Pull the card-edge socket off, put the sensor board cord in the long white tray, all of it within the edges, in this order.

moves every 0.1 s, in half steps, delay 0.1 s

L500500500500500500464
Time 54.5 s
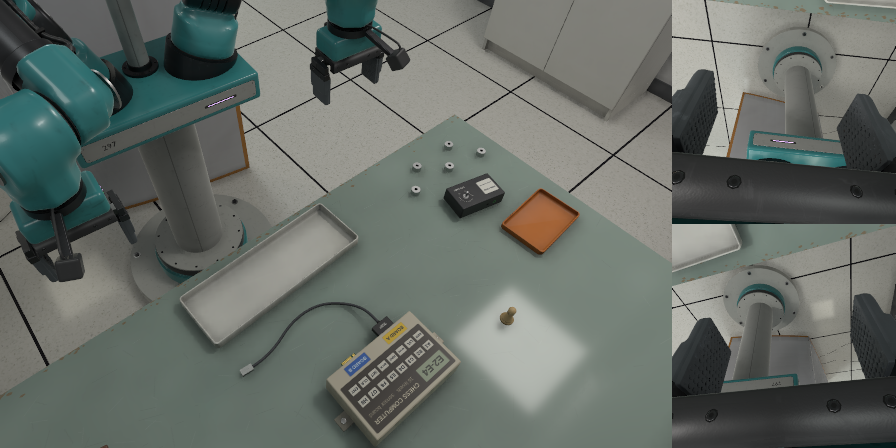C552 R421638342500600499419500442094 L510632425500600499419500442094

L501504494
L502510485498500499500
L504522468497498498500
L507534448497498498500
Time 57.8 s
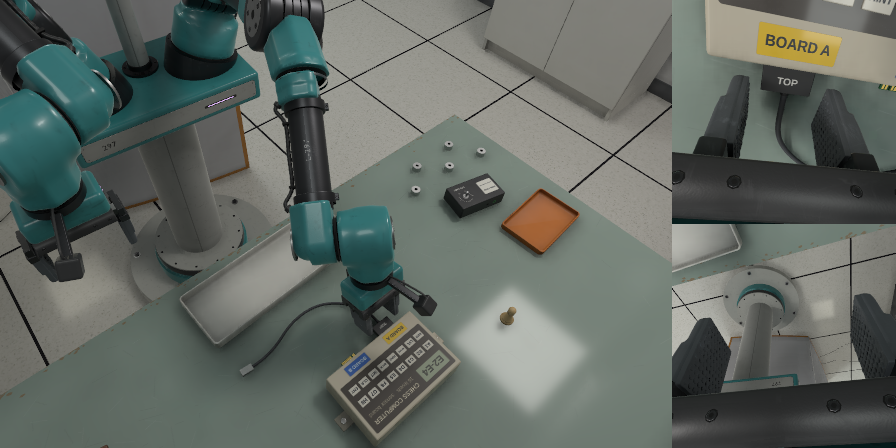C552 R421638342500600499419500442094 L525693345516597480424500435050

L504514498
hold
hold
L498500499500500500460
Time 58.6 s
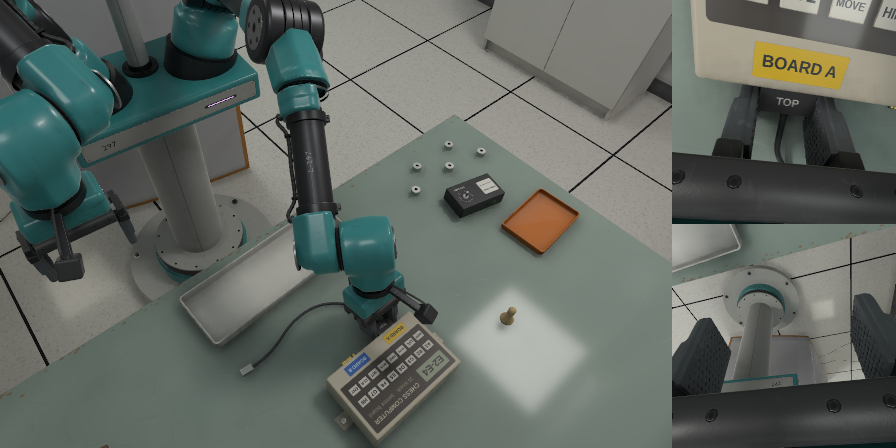C552 R421638342501600499419500442094 L526696344516597480424500436036

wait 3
L495500504
L491500511
L485500519
L480496523
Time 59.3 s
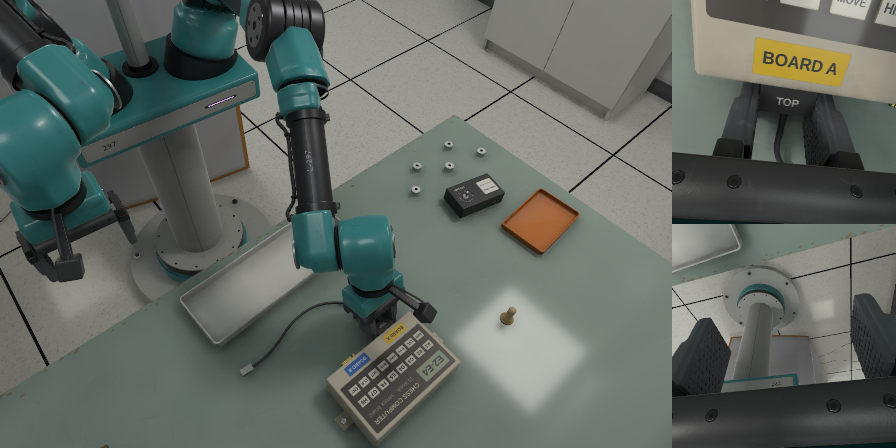C552 R421638342501600499419500442094 L525696345517596480424500436036

L476480526502496501500
L474458525502490501500
L478430515502482501500
L484406504502476504500
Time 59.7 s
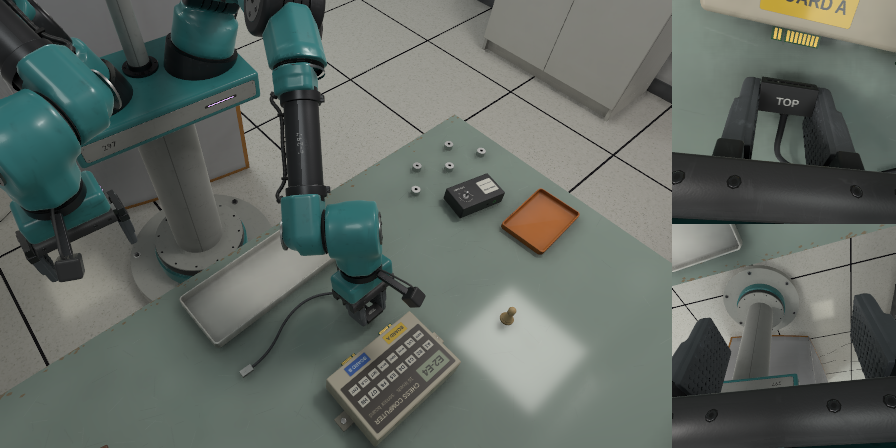C552 R421638342501600499419500442094 L520692350517597481426500433036

L480394498504474505500
L476394498504474505500
L466396495504474505500
L459402495504474505500
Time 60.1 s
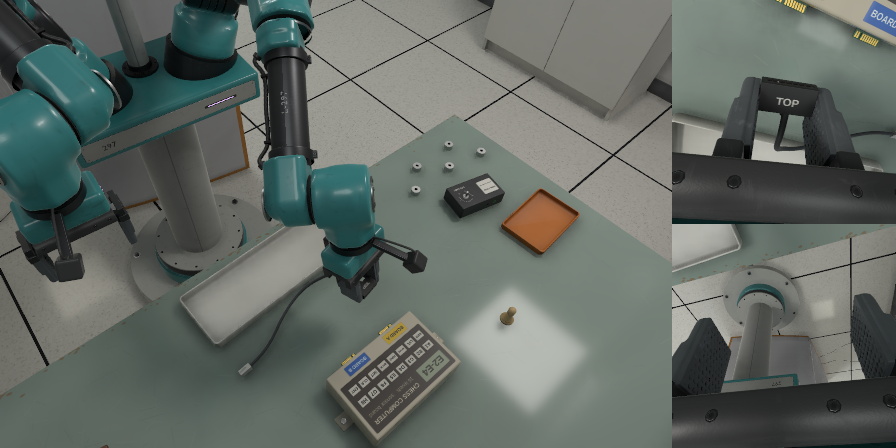C552 R421638342500600499419500442094 L516670350517598486440499420036

L448406493504472505500
L442410492503472506500
L436414491503472506500
L432418493505472507500
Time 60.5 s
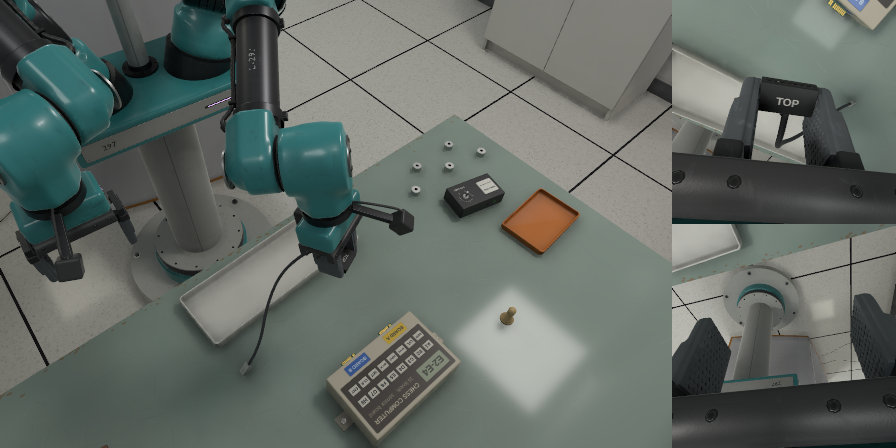C552 R421638342500600499419500442094 L505649349515598492458499409036

L432426507505470507500
L432430523504468509500
L436442547503474511500
L443458564502478513500
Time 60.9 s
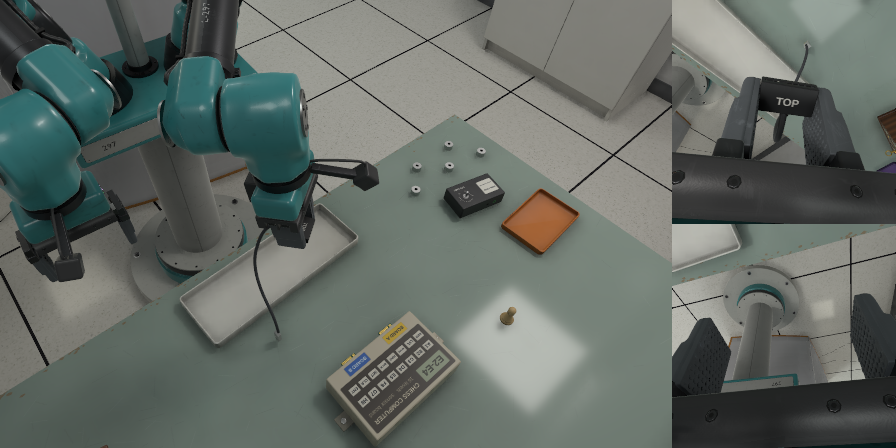C552 R421638342500600499419500442094 L490632350511599498480500402036

L453472570501482510500
L466486568502486508500
L476494558500490507500
L481496545500492507500
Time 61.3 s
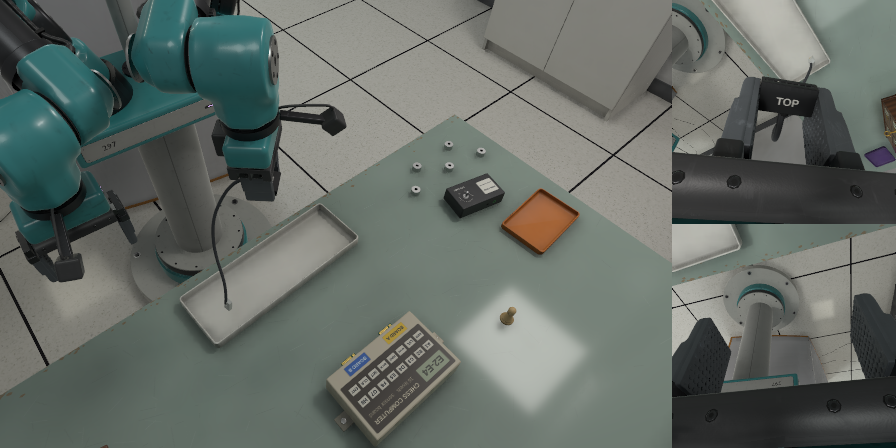C552 R421638342501600499419500442094 L479626365504600500494500400036

L487496531
L495498518501498503500
L498500508
hold
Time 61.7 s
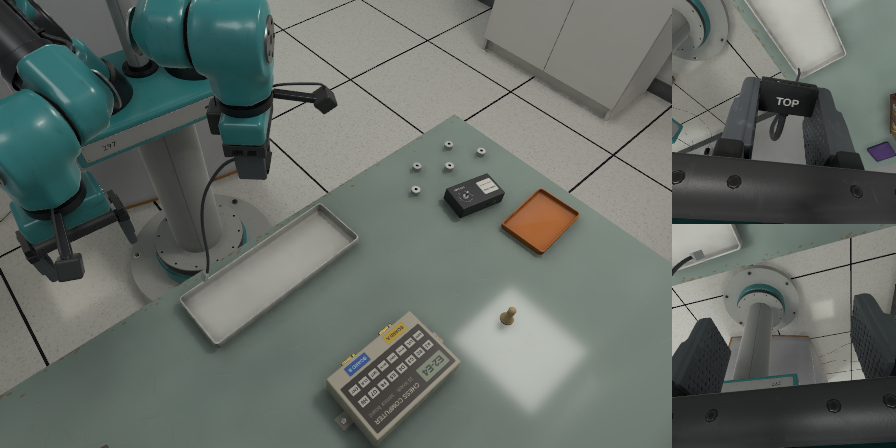C552 R421638342501600499419500442094 L476625372500600500498500400036

hold
L500500500
hold
hold
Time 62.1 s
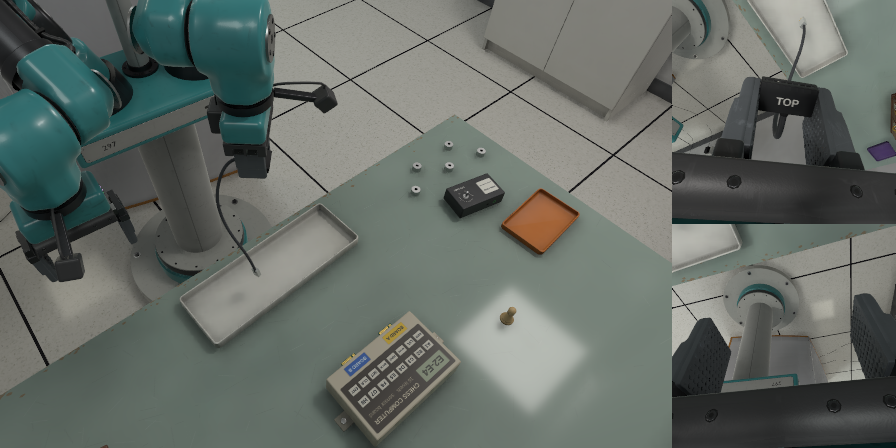C552 R421638342501600499419500442094 L476625372500600500498500400036

hold
hold
hold
hold
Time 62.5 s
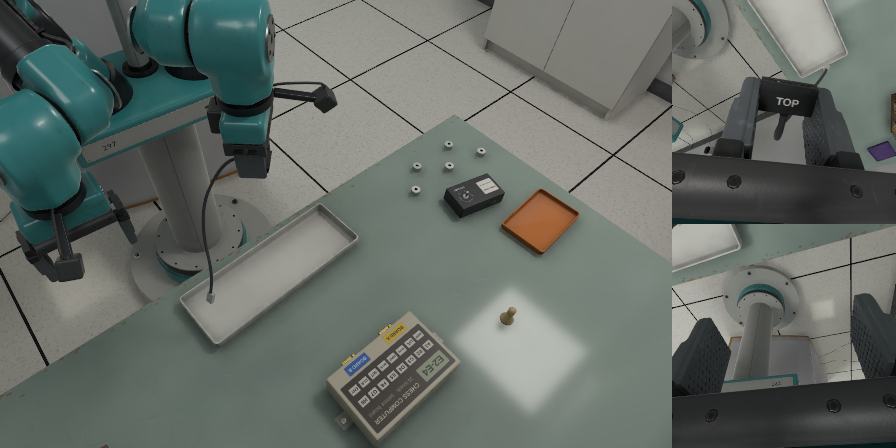C552 R421638342501600499419500442094 L476625372500600500498500400036

hold
hold
hold
hold
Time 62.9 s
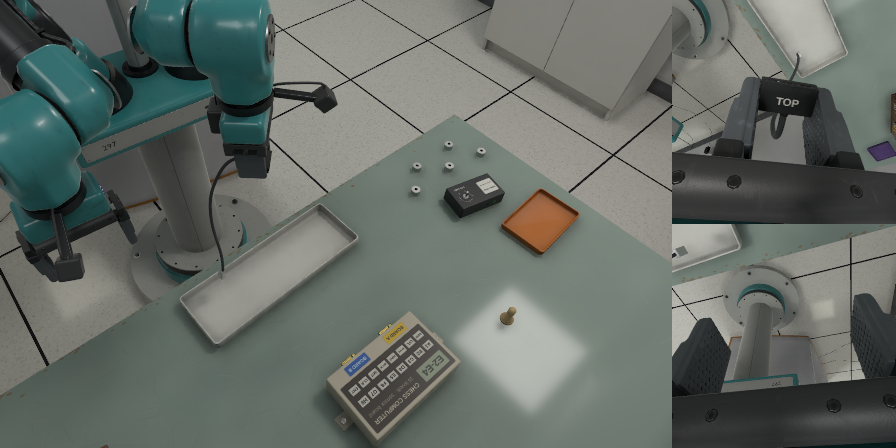C552 R421638342501600499419500442094 L476625372500600500498500400036

hold
hold
hold
hold
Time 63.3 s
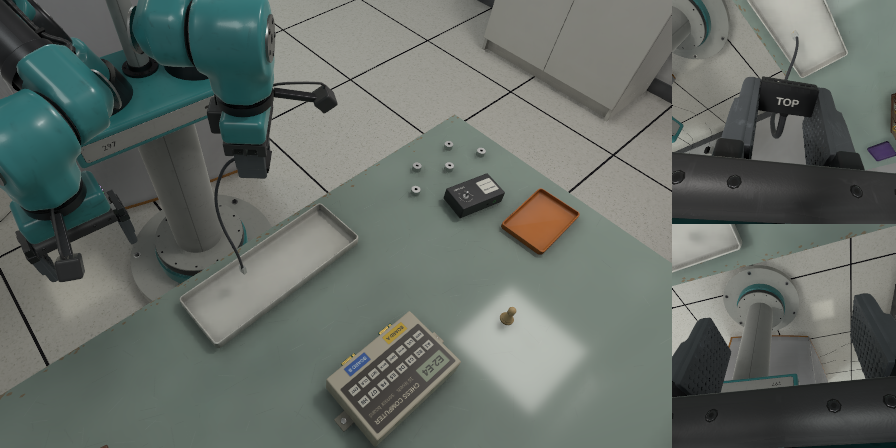C552 R421638342501600499419500442094 L476625372500600500498500400036

hold
hold
hold
hold
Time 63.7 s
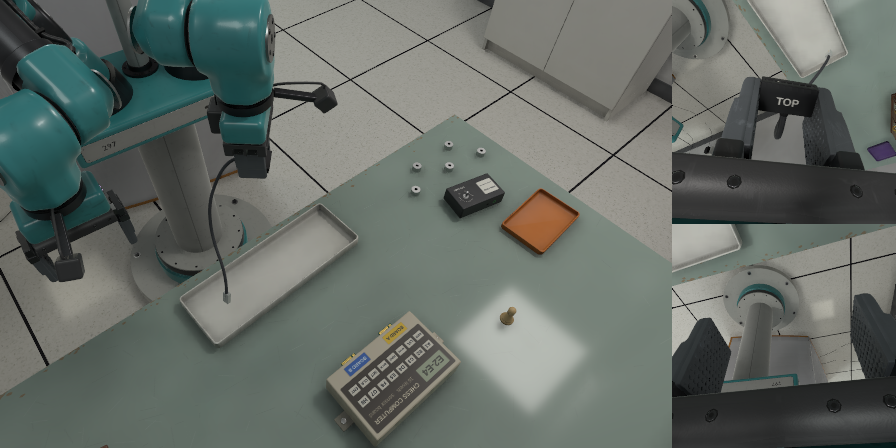C552 R421638342501600499419500442094 L476625372500600500498500400036

hold
hold
hold
hold
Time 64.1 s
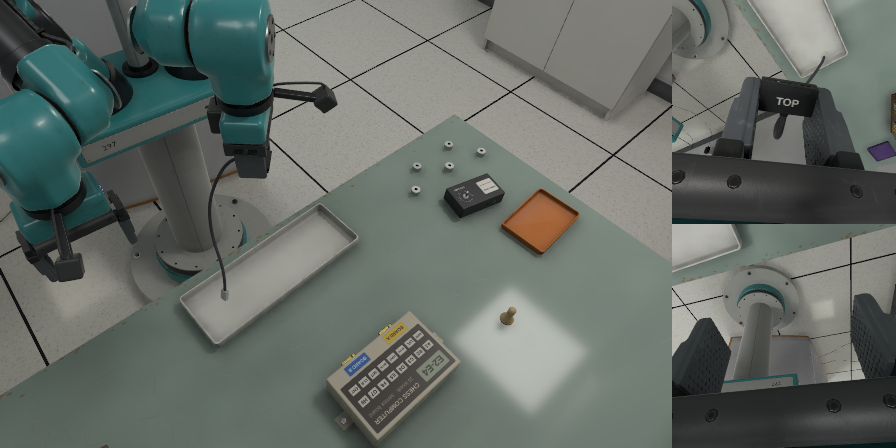C552 R421638342501600499419500442094 L476625372500600500498500400036

hold
hold
hold
hold
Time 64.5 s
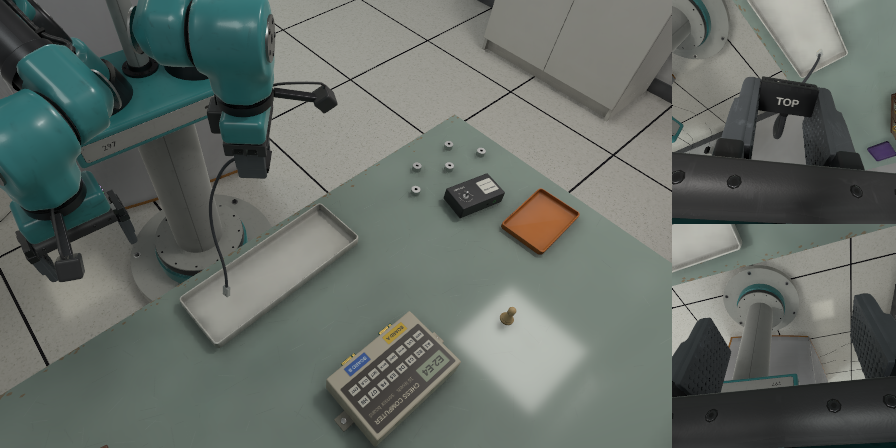C552 R421638342501600499419500442094 L476625372500600500498500400036

hold
hold
hold
hold
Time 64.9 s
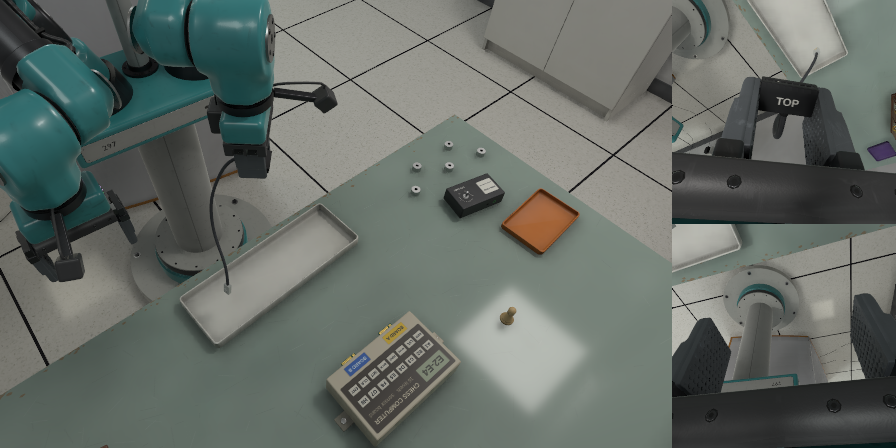C552 R421638342501600499419500442094 L476625372500600500498500400036

hold
hold
hold
hold
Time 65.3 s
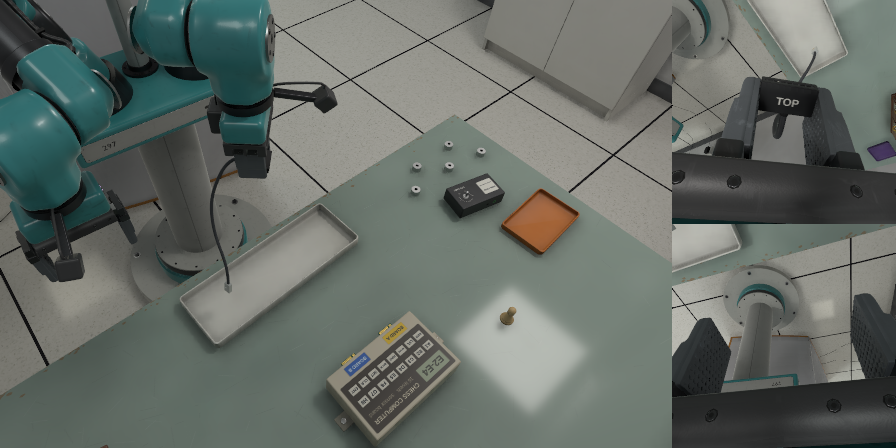C552 R421638342501600499419500442094 L476625372500600500498500400036

hold
hold
hold
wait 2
L501512503
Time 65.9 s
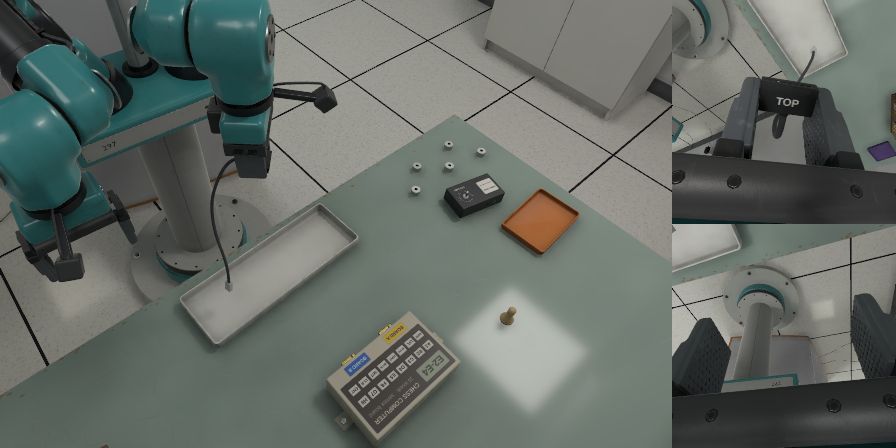C552 R421638342501600499419500442094 L476625372500600500498500400036

L503528506
L509550512
L517570519
L532580528500498500500
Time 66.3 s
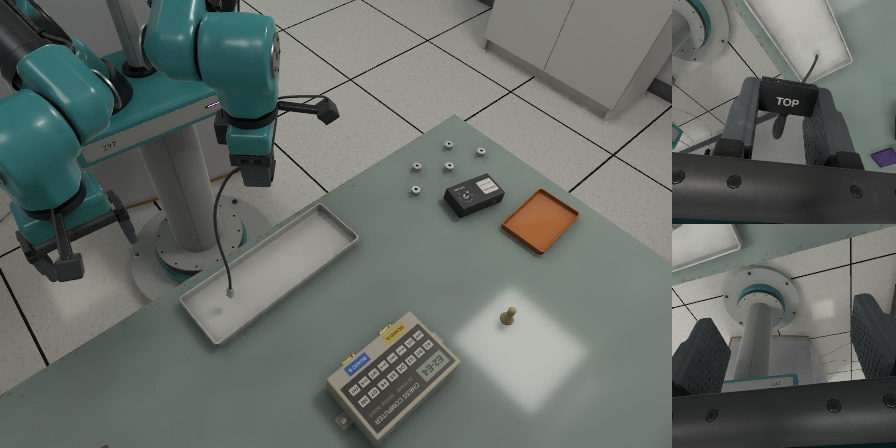C552 R421638342501600499419500442094 L477633374500600500498500400036

L547580534
L556580539
L560580539
L557578537
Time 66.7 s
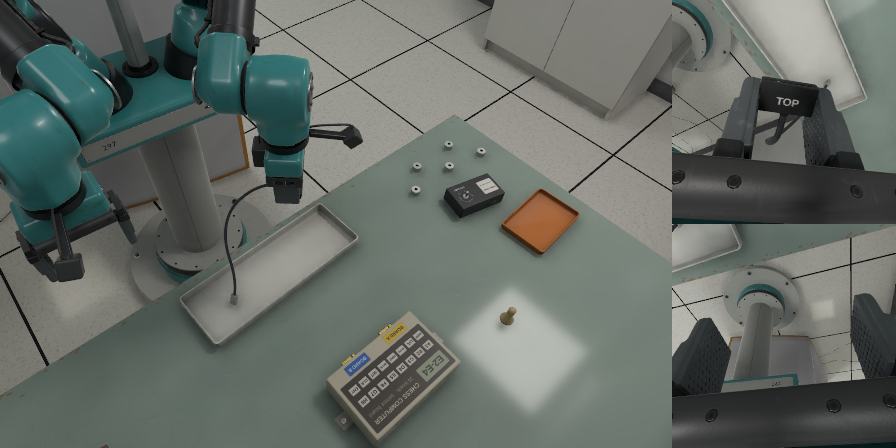C552 R421638342501600499419500442094 L488651382500600500499500400036

L554582535
L545586530
L537592524
L523596516
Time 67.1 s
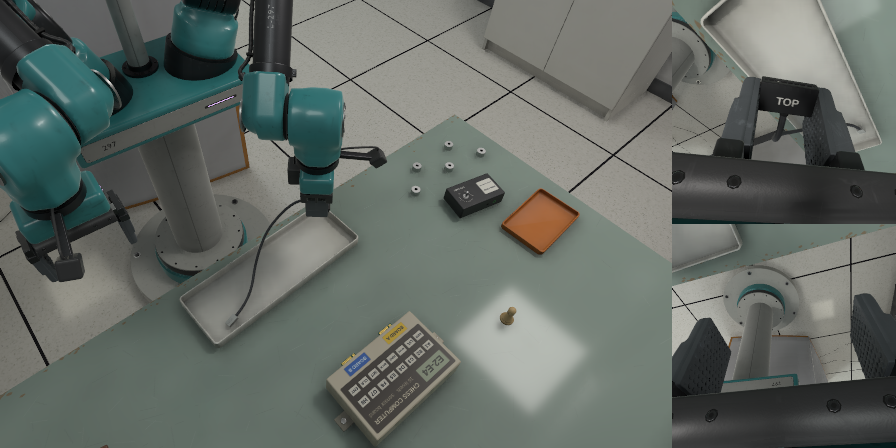C552 R421638342501600499419500442094 L499670389500600500498500400036

L511592509
L505576503
L501558503
L500544500
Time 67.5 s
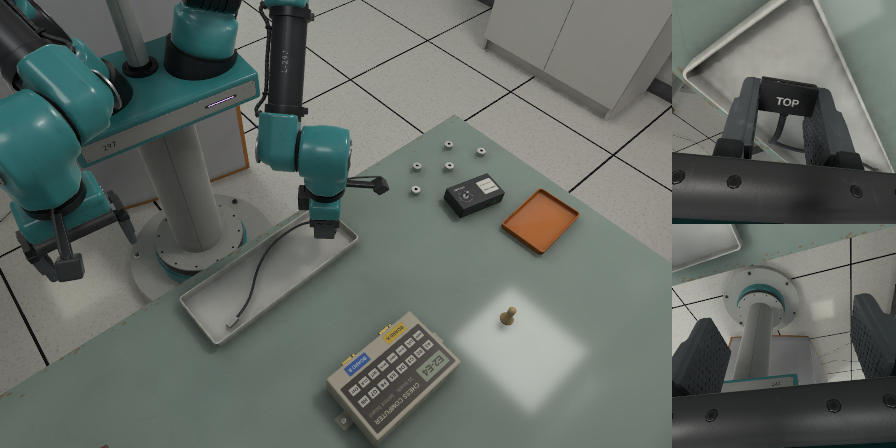C552 R421638342501600499419500442094 L502688391500600500498500400036

L500538500
L500532500
L500526500
L500514500
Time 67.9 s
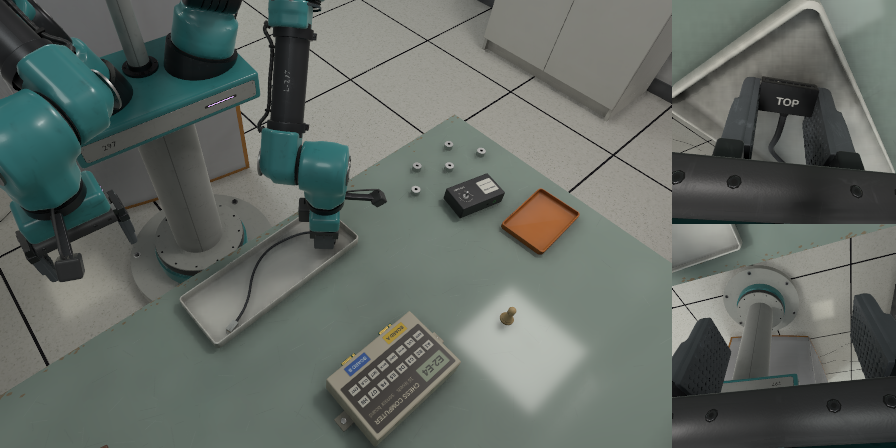C552 R421638342501600499419500442094 L501696391500600500498500400036

hold
hold
L500500500500500500512
hold
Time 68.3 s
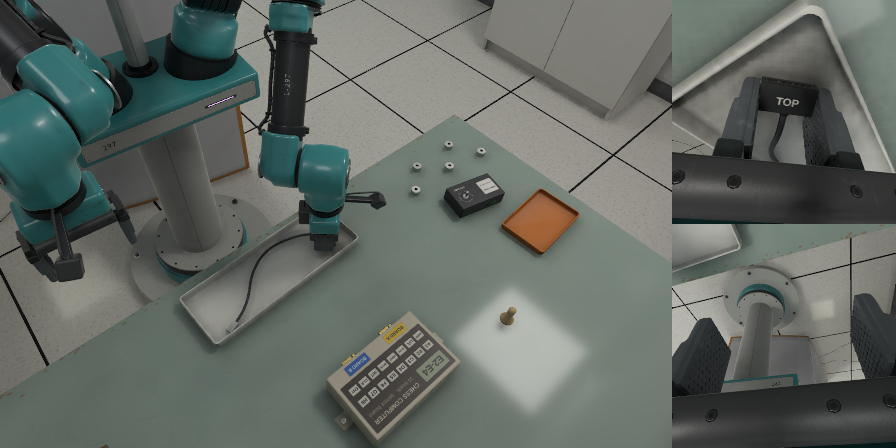C552 R421638342501600499419500442094 L501697391500600500498500400036

hold
hold
L500498500
L500490500
L500476500
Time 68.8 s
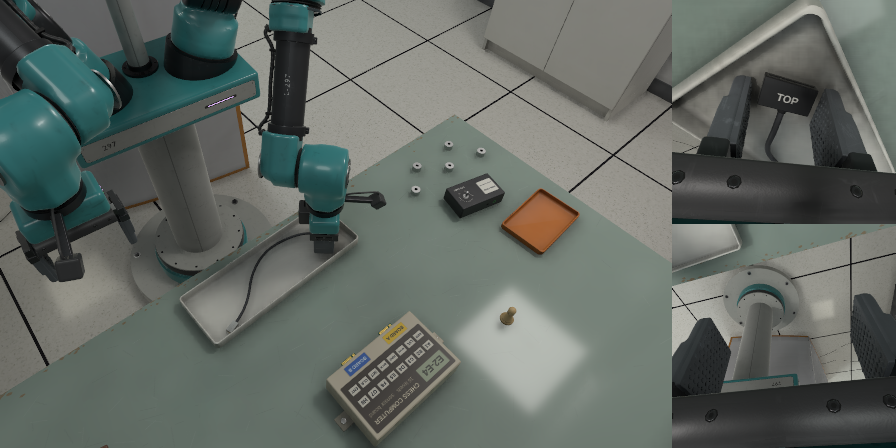C552 R421638342501600499419500442094 L501697391500600500498500400048

L500452500
L502432501500500500540
L507418504500500500540
L513410510500500500540
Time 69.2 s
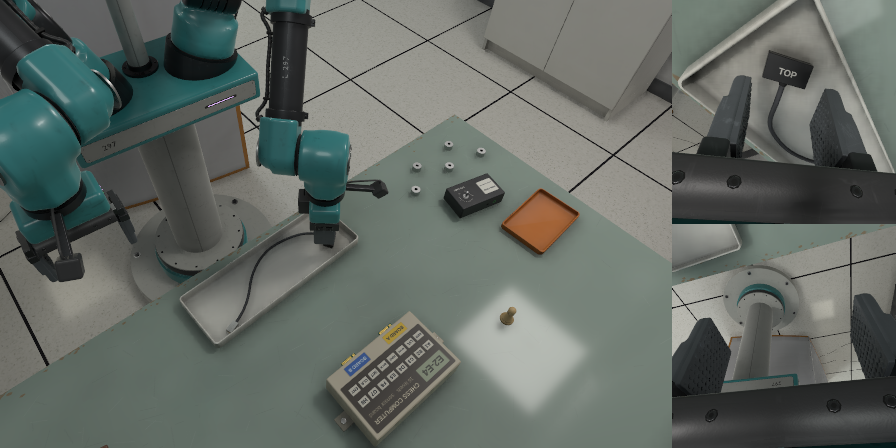C552 R421638342501600499419500442094 L502688391500600500498500400048

L514414512500500500537
L514426512
L511448509
L506468506
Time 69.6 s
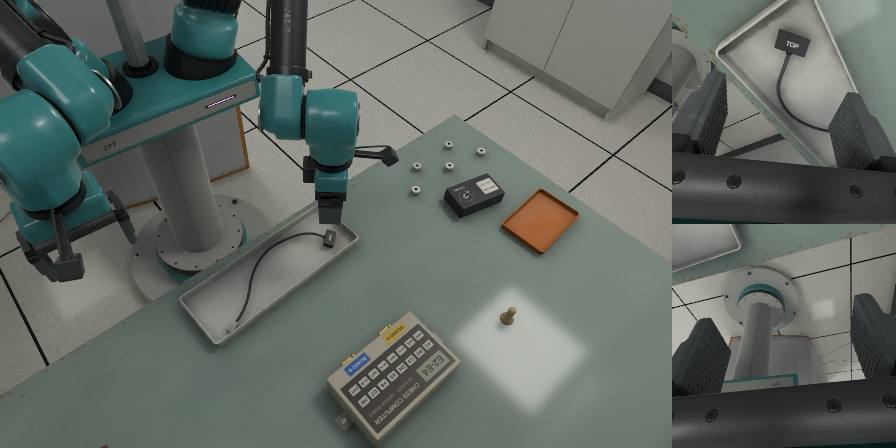C552 R421638342501600499419500442094 L504669393500600499499499400084

L502486501
hold
hold
hold
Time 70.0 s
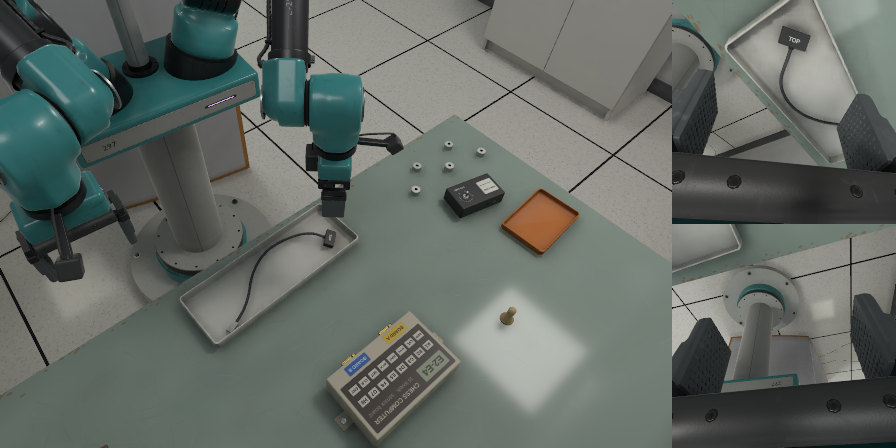C552 R421638342501600499419500442094 L505665394500600500498500400094

hold
hold
hold
hold
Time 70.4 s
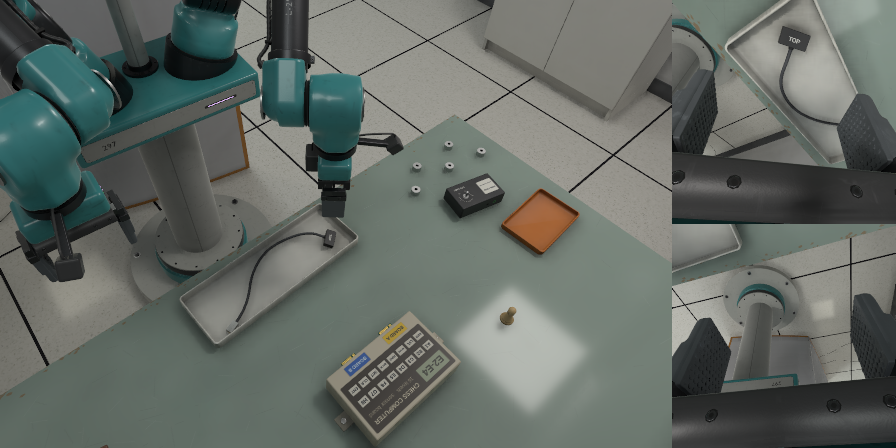C552 R421638342501600499419500442094 L505665394500600500498500400094

hold
hold
